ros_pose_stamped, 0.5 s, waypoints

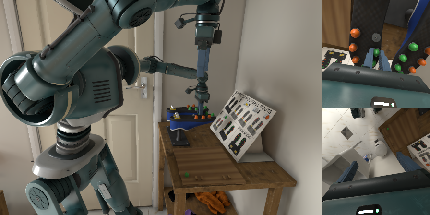R 414 53 487, 0 0 -100, 0 100 0, 110. L 370 576 165, 1 0 -100, -39 92 -1, 17. Base. Camera 475 -613 583, -26 91 -32, 96 28 2
right_pose: {position: {x: 0.4140, y: 0.0532, z: 0.4872}, orientation: {x: 0.000, y: -1.000, z: 0.001, w: 0.000}}
right_gripper: {position: 0.1100}
left_pose: {position: {x: 0.3703, y: 0.5760, z: 0.1652}, orientation: {x: -0.198, y: 0.980, z: -0.002, w: 0.006}}
left_gripper: {position: 0.0167}
base: {forward: 0.0000, left: 0.0000, turn_left: 0.000}

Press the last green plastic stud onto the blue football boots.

right_pose: {position: {x: 0.4131, y: 0.0525, z: 0.4870}, orientation: {x: 0.000, y: -1.000, z: 0.000, w: 0.000}}
left_pose: {position: {x: 0.3696, y: 0.5756, z: 0.1804}, orientation: {x: -0.198, y: 0.980, z: 0.000, w: 0.005}}
left_gripper: {position: 0.0277}
base: {forward: -0.0001, left: -0.0001, turn_left: 0.000}
